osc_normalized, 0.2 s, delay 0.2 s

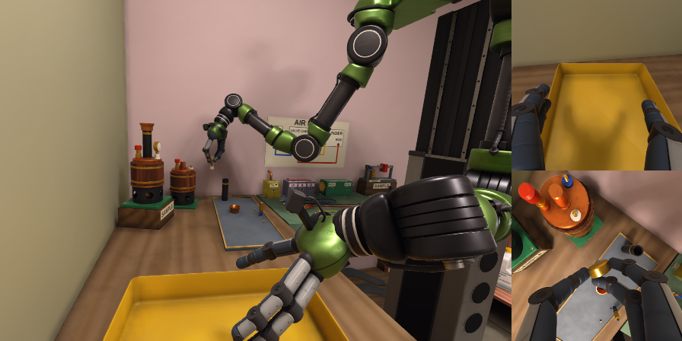R 550 -489 215, 12 -18 -98, -74 -67 3, 13, tips 0 -18 144, 12 25 147, -12 -1 142. L 565 267 149, 81 -12 -58, -16 -99 -3, 126, tips 0 75 145, 12 -74 147, -12 -74 147. Base. Camera 640 551 361, -25 -95 -18, -97 25 6

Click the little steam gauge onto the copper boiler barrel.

[0.160, -0.083, 0.003, 0.007, 0.005, 0.118, 1.00, 0.000, 0.000, 0.000, 0.000, 0.000, 0.000, 0.000, 0.000, 0.000, 0.000, 0.000, 0.000, 0.000, 0.000, 0.000, -1.00, 0.000, 0.000, 0.000, 0.000, 0.000, 0.000, 0.000, 0.000, 0.000, 0.000, 0.000, 0.000]
